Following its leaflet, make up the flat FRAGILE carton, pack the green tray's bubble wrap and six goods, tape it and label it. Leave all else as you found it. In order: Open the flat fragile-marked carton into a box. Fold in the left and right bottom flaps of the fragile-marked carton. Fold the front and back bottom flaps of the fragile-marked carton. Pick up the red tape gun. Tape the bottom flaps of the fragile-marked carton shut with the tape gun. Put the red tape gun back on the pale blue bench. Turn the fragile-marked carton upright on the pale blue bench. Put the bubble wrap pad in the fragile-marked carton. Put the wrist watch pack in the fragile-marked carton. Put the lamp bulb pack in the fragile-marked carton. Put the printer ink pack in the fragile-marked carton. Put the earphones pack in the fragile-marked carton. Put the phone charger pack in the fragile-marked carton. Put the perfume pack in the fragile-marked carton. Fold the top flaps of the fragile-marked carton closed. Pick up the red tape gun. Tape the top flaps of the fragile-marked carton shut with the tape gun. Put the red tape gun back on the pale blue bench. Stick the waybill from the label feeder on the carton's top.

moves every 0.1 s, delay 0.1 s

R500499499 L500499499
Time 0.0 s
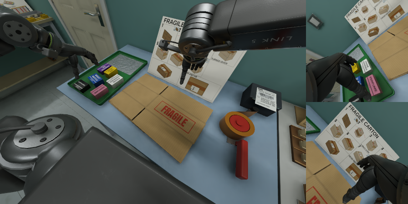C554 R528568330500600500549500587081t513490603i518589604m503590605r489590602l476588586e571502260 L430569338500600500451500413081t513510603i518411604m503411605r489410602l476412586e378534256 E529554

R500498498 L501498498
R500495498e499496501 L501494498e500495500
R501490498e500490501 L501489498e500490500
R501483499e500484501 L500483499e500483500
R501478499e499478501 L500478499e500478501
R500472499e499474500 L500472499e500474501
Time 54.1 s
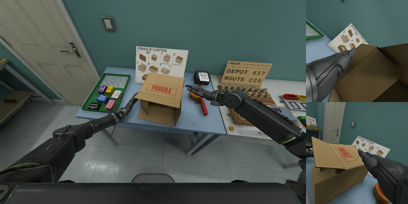C552 R549618342452587506469477592025t547587562i522620581m504629586r485622582l466603571e615583253 L476647360600496508509509401025t547413563i522380581m504371585r485379584l466396570e416604282 E500552

R499514493493529535500
R490519500494527537500
R482524505496526538500
R478529508499526539500
R475539507503526538500 L499499499
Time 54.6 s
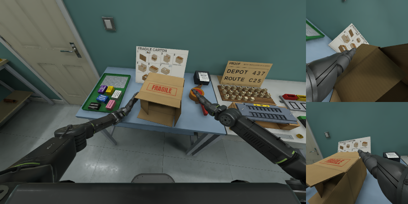C552 R548624341419553526522485596025t547587562i522620581m504629586r485622582l466603571e613592241 L476648361600497509509508401025t547413563i522380581m504371585r485380584l466396570e417604283 E500552

R472550505508525537500
R468563502513525536500
R468567500517523532500
R475551498514516522500
hold
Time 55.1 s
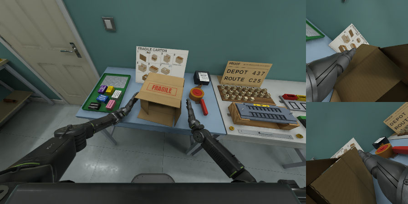C552 R539641344417509556555492583025t547587562i522620581m504629586r485622582l466603571e588618235 L476648361600497509509508401025t547413563i522380581m504371585r485380584l466396570e418604283 E500552

hold
hold
hold
hold
R491499503 L509499496
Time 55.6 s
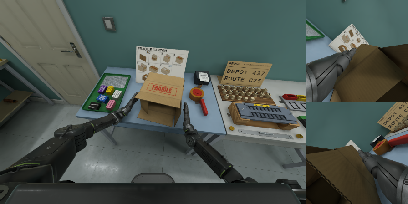C552 R535648344421497562562492578025t547587562i522620581m504629586r485622582l466603571e581621238 L476648361600497509509508401025t547413563i522380581m504371585r485380584l466396570e417604283 E500552

R483500507 L518499494500499500500
R477500509 L524499492
R477499508 L524498492500498500500
R484495505 L517495493
R491487503498500500500 L509488495499499500500r500499499
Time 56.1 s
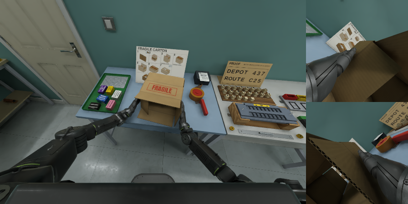C552 R528648346421497562562492578025t547587562i522620581m504629586r485622582l466603571e577623240 L484648359599497511511508401025t547413563i522380581m504371585r485379583l466396570e418606281 E500552

R495473502492499502500i500499501 L503473497492499502500r500500499
R494458503484497504500i500499501 L500459496485498504500
R493447502478495506500m501498503e419517466 L498449495477497505500i501500500r501503503
R496443500473494507500e403514480 L498445493472497506500r501504503
R500447500468494507500e421506504 L501444492468499507500i501500501r501502501
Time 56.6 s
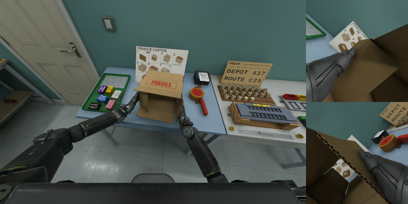C552 R525635349420503560560509580027t546588562i522622578m504632582r485624579l466603571e564627232 L483636359599504516517491402027t547413563i522378579m504369583r485377580l466396570e406602277 E500552

R503453503464495507500i501498503m500497504e458501528 L502445493466500507500t499499500r501504503e489504483
R503457507463496507500i501498504e493497547 L502449496465499507500i500502503m500502503r501502501
R503460510463496507500m500496505e519494560 L502454498465498506500t500499500i500501501m500503503r501505503
R501465512464496507500i500496506r500497504e533489567 L500461501465497506500m500502502r501503500
R498469513466495506500i500497504m501496505r500497504e555480570 L499469503466497505500t499500500i500501501r501503500
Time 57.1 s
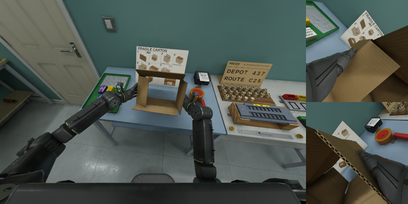C552 R526619350415519550552547571027t547588562i523623579m503632582r485624580l467603571e547628241 L483619359597519515523453415026t547413562i523378580m503369584r485377580l466396570e400601272 E500552

R495476514466494505500i500496504m501496505e587462573 L498476505466497505500t500500501i500502503m501504505r501500498
R496483515465494505500i500496504r500498502e602442573 L499483507466497504500t494498500r501502503l500501501
R500494516463495504500i500497504m501495505r500497503e593428570 L500490508464497504500t496499500i500504505m501506506
R503503517462496504500i500495506e567424564 L502498509463497503500t501501500r501503505l500501501e523475536
R502511518463496504500m500494506r500495504e539430556 L501506509464497502500t503501500i500505505m501507507l500502502e524472535
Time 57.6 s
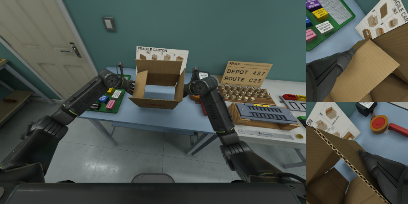C552 R523610356411532531544578544027t547588562i523623578m504632582r485624580l467603571e577613269 L480611361594533509533422447026t544412562i523377579m503369582r485377578l466395569e403592284 E500552

R500516518465496504500m500493507r500495505e517439549 L500513510466497501500t503501500m501505506r500503505l500502502e524470533
R499517515472497504500e504453539 L499516508473497500500m501506506l500503503e522475527
R499515510481498503500i499495506r500496504e498469526 L500515505482498500500i499504504m501506507e517483518
R501510504r500495504e498482514 L500510502m501507508e509489511
R503505500r500496504e501489506 L499505500496499499500i499504504r500504504l500502503e504492506
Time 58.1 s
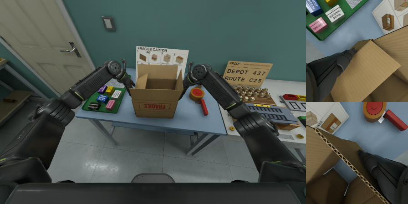C552 R523617362408539511540592507025t547587562i523621581m504629585r485621582l467603571e587591286 L479616364592539498538408487025t547413562i523380581m503371584r485378581l466397572e410581294 E500552

R506494498e507487503 L496499499i499503503m501507507r500504504l500502502e500493503
R508479499503500502500i500497503m500496505r500498503e515480502 L493495499m501506506l500499500e497492502
R509461499506500502500m500496505r500498503e522470502 L492491500m501505505r500501502l500498498e495491502
R509444499509500502500r500501500e526459502 L493487500i500498499m501502503e495489502
R508433499511499502500i500502498r500503497e526452502 L495485499500500499500i501497498r500498498e496487503
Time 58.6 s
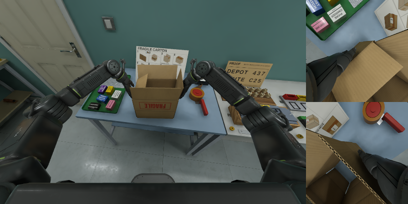C552 R526610362408537511538592509021t547587562i522617585m504625590r485618586l467603571e591584288 L477616365592538497538408489021t547413562i522383584m504376591r485381585l466397572e409578296 E500552

R507427499512499502500i500503496m500502498r500504496e524447501 L497483498i501498498m500496496r500498497e497487503
R505438498510499502500m500505495e517455500 L498486499m499496495e498489503
R503459498 L499491499m499496495
Ri500501499m500503497
hold
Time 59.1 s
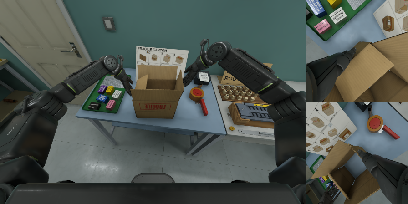C552 R528587363407534515536591521024t547587562i523620581m504628587r485622582l467603571e600566288 L476611365593537497537408489025t547413562i523380582m504372586r485379582l466397572e407573297 E500552

hold
hold
Rm500500499
hold
Rm500500499
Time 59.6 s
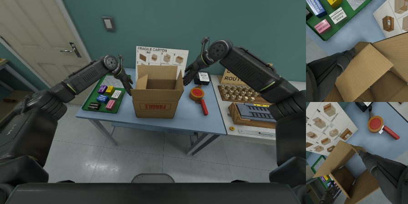C552 R528586363407533515536591521025t547587562i523621581m504629586r485622582l467603571e601565287 L476611365593537497537408489025t547413562i523380582m504371585r485379582l466397572e407573297 E500552

R499500499m500500501 L500499498
Rm500500501
hold
R499499498
hold
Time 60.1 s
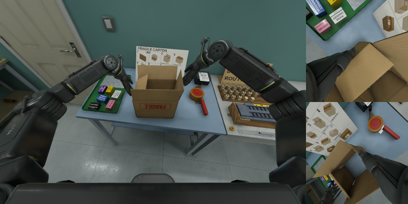C552 R528586363407533515536591521025t547587562i523621581m504629586r485622582l467603571e600565287 L476610365593537497537408489025t547413562i523380582m504371585r485379582l466397572e407573296 E500552

hold
hold
R484498503501497504500 L504499495500498500500
R468499507501494508500 L508499491500496500500e497497500
R457506507501494509500m500497503 L507497492e497495500
R455514505501496507500m500499500 L504492496502498500500r500501501e496491500
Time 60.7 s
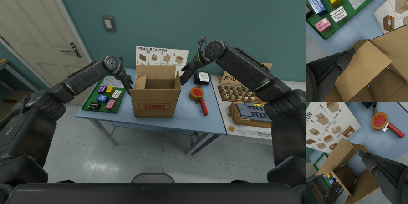C552 R522586364405529512531592523025t547587562i523621581m504630585r485622582l467603571e598566289 L477610364593538500538408490026t547413562i523379581m504370584r485378581l466397572e406573296 E500552

R463518502m500499500 L499475501506500498500m500501502r500501501e494488500
R473517500m499496504 L498458504510500497500r500501501e491484499
R483514498500500501500m498499500 L503447505513501495500i500502503m500503504r500501502e492482500
R488512497500500500500m498496503 L512447505513501494500i500503503m500504505
R490513497500500499500m497499499 L529461502510502493500m501505506
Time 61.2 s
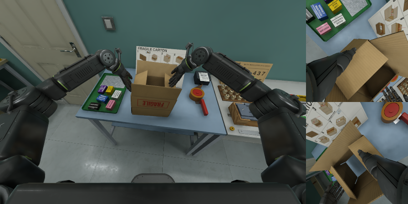C552 R511592365404526510528593525025t547587562i523621581m505629585r485622582l467603571e592570293 L477599365593536504536409481027t547413562i523378580m503368582r485376579l466397572e403568295 E500552

R491514498500500499500m497496503 L544479500506502493500i500501501r500503504
R491516500499501498500m497500497 L548503499m501505505r500503504
R493519500499502497500 L544523499501500499500i500499499m501505505r500503504
R495527500500503494500m500502496 L532539499500498504500m500502502r500501501
R497535499500503490500m502502499 L519547498500497509500m500498499r500499499
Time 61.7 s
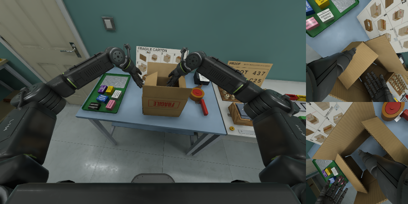C552 R508598365405530511531592524024t547587562i523621581m502627586r485622582l467603571e589571295 L493596366595531505531408474024t547413562i523380582m504374588r485380584l466397572e408568299 E500552

R501543499500504485500 L506551499501496514500m500498498
R506547500500505481500e488502506 L495551500501495518500m500499498e515504506
R514544501500506480500 L486545501501495520500
R517535501500505482500 L482535501501495518500
R509515500500502491500 L491515500500497509500
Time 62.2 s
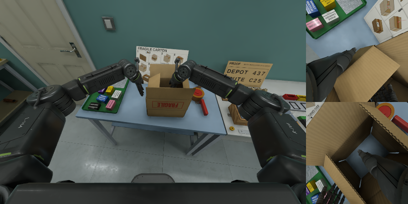C552 R510616366414549516551583521025t547587562i523621581m504629585r485622582l467603571e585573296 L493616366586549510550417476025t547413562i523380581m504372586r485378582l466397572e414571301 E500552

R497494498500500501500 L503494498500500499500
R488470497500498509500 L513470497500502491500
R485452497500497513500 L515452496500504487500
R488439497500496513500 L512439497500504487500
R492436497500496511500 L507436497500503489500e495481502
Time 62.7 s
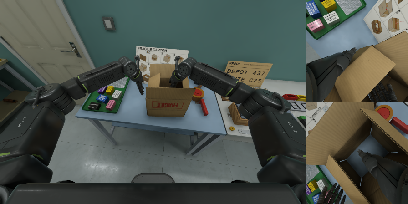C552 R508609366412545515548585521025t547587562i523621581m504629586r485622582l467603571e585572297 L495609366588546510547415476025t547413562i523380581m504372585r485378582l466397572e414570301 E500552

R496451498 L503451497500502492500e497483503
L501471498
R499488498501499502500
hold
hold
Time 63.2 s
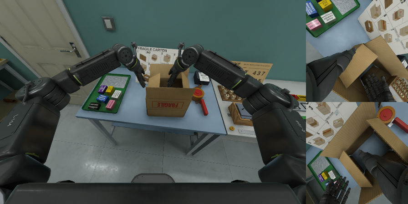C552 R507594366409539513541589523025t547587562i523621581m504629586r485622582l467603571e586568297 L496594366592538507539411475025t547413562i523380581m504372585r485378582l466397572e413564302 E500552

hold
R512480502500500502500e505490499 L505490504500501498500
R526463505500500504500e511481498 L511481509500502496500
R542457507500500506500e521477491 L515478510500503495500
R553464505500499507500e526481486 L518482508500502495500
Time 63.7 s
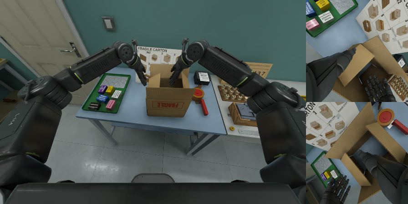C552 R512588367408536513538590523025t547587562i523621581m504629586r485622582l467603571e589565297 L498591367593536506536410475025t547413562i523380581m504372585r485378582l466397572e415564303 E500552

R560479503500499508500 L519490504500502495500
R561494500500498508500 L519497501500501495500
R548512499500498507500 L518505499500501495500
R530527498500498506500 L518511498500501495500
R507536499500499503500 L517517498
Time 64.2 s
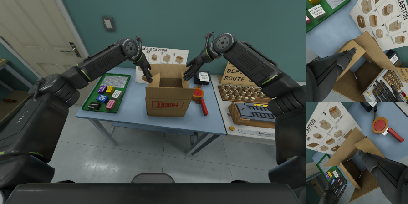C552 R531582368404527511529593523025t547587562i523621581m504629586r485622582l467603571e599562289 L505588369595530504530408474025t547413562i523380581m504372585r485378582l466397572e420563305 E500552

R490539499500500499500 L516522498
R481540499500502494500 L516530498500500502500
R480542499500503491500 L514536499501498507500m500501501
R486544500500504488500m498501499e488506509 L511542499501497511500m499501501
R492546501499504485500 L506546500501496514500m499501501
